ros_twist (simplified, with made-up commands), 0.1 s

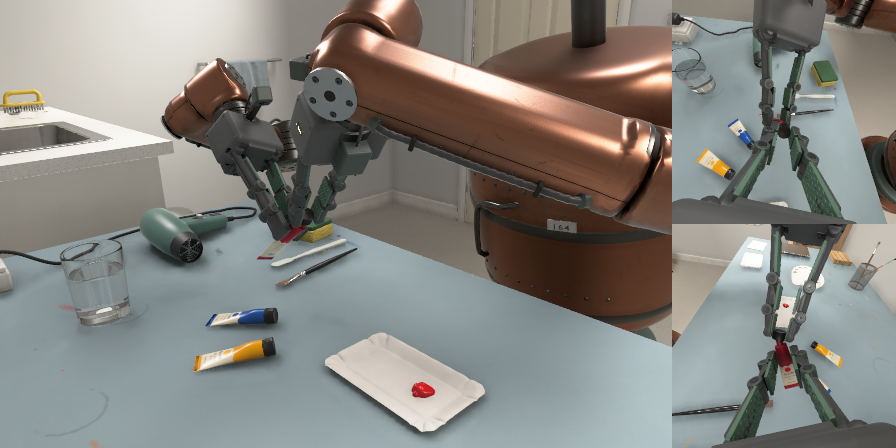R 629 -137 118, 8 76 -65, 93 19 33, 24. L 622 -92 147, -11 -61 -78, -97 24 -5, 20. Camera 994 434 348, -59 -74 -33, -77 63 -4

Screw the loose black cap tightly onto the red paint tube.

right_twist: {linear: {x: 0.000, y: 0.000, z: 0.000}, angular: {x: 0.00, y: 0.00, z: 0.00}}
right_gripper: {position: 0.022}
left_twist: {linear: {x: -0.016, y: 0.002, z: -0.004}, angular: {x: -0.06, y: -0.54, z: 0.38}}
left_gripper: {position: 0.011}
